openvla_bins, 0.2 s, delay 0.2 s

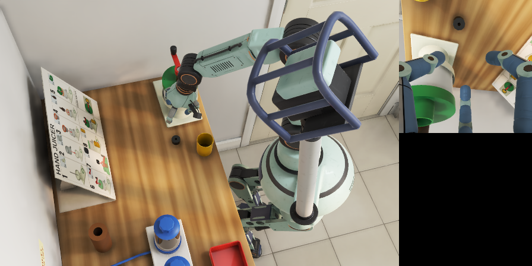R -81 -75 1643, -24 44 86, -97 -5 -24, 64, tips 0 -40 146, 35 20 147, -34 20 146. Base. Camera 1570, 4 -51 -86

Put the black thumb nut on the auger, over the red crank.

127 147 157 129 126 97 116 128 128 128 128 128 128 128 128 128 128 128 128
